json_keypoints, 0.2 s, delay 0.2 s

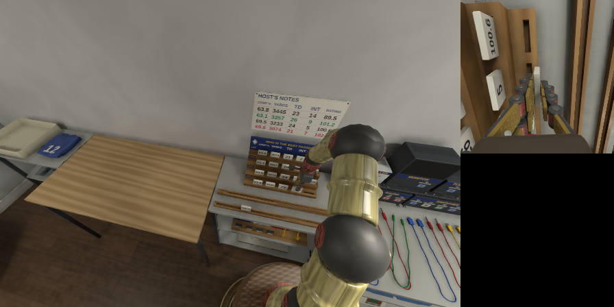R 578 -256 84, 1 0 -100, -95 30 -1, 9. Base. Camera 58 180 992, 67 -5 -74, -8 -100 0
{"arm": {"points": [576.0, -255.9, 204.1, 591.3, -259.8, 84.3, 563.9, -251.2, 84.0]}, "base": [0.0, 0.0, 0.000]}

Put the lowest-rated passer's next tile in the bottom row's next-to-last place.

{"arm": {"points": [588.7, -262.0, 201.7, 600.8, -266.0, 82.0, 581.7, -260.0, 81.5]}}
